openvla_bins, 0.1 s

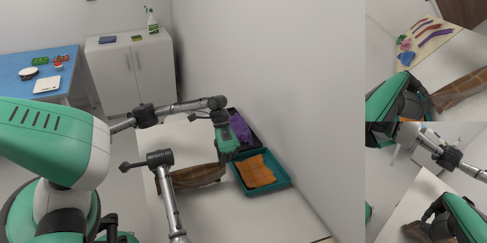R -87 189 831, 5 76 64, -20 -62 76, 0, tips 15 40 123, 17 54 124, 6 45 63, -10 43 56, -22 42 51. L 146 148 867, 4 76 65, -28 -61 74, 0, tips 16 -42 123, 16 -56 125, 7 -45 63, -10 -43 56, -22 -41 51. Base. Camera 802, -5 -78 -63

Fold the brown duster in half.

130 135 125 131 127 128 1 128 128 128 128 128 128 128 128 128 128 128 128 128 128 128 129 135 125 131 127 128 0 128 128 128 128 128 128 128 128 128 128 128 128 128 128 128 128 128 128
